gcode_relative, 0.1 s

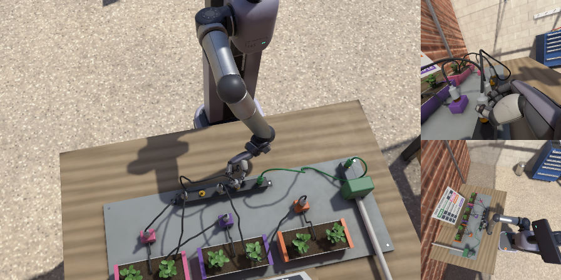R 529 -211 898, 83 -33 -46, -36 -93 2, 12, tips 24 28 103, 18 54 106, 5 49 105, -9 36 47. Base. Camera 987 -450 2263, -42 13 -90, 30 95 0

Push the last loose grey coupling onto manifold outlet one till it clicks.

G91 G1 X0.0 Y0.0 Z0.0 A0.0 B0.0 C0.0 S0.3
